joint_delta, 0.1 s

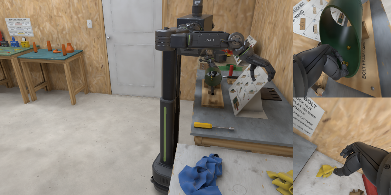R joints 70 101 -69 119 73 -43 28, 460 -437 1252, 21 0 -98, 98 1 21, 45, tips 12 11 105, 18 67 105, 3 68 105, -11 68 102, -23 70 92. L joints -60 11 38 123 77 -63 -79, 132 346 947, 0 0 -100, -77 64 0, 4, tips 16 -27 90, 16 -48 91, 6 -38 52, -9 -36 47, -18 -35 42. Torso joints 926. Base. Camera 409 -1439 1595, -41 80 -43, 90 44 -3

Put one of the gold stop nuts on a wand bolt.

R500500500500500500500499t500500500m500500500r500500500 L503500496493498503495496t501494498i501506497m500500500r500501500l500500500
